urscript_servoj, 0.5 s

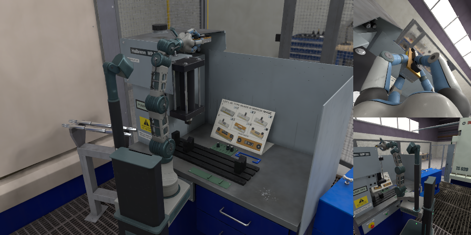R joints -33 41 -12 37 10 66 81, 522 12 765, 98 -21 -2, -21 -98 0, 33, tips 0 -26 157, 21 0 158, 0 26 157, -27 0 164. Torso joints 572. Base. Camera -967 -645 1034, 80 43 -42, 46 -89 -4
servoj([-0.5697, 0.7072, -0.2080, 0.6417, 0.1826, 1.1530, 1.4066])
rq_move(203)
set_thumb([0.000, -0.026, 0.157])
set_index([0.021, 0.000, 0.158])
set_middle([0.000, 0.026, 0.157])
set_ring([-0.027, 0.000, 0.164])
set_torso([0.572])
set_base([0.000, 0.000, 0.0000])

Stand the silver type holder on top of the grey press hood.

servoj([-0.7760, 0.6952, -0.3464, 0.6851, 0.1736, 1.0642, 1.4101])
rq_move(226)
set_thumb([0.000, 0.000, 0.144])
set_index([0.007, 0.000, 0.152])
set_middle([0.000, -0.013, 0.131])
set_ring([-0.010, 0.000, 0.158])
set_torso([0.573])
set_base([0.000, 0.000, -0.0001])
